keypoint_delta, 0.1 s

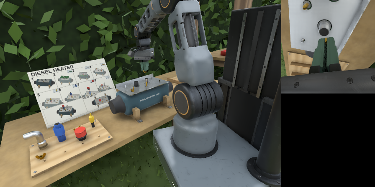R 7 216 840, 0 100 -1, -88 0 47, 2. Base. Camera 429, -3 40 92, 100 8 0

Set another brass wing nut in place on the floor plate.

R527511535497500503504500497 B500500500
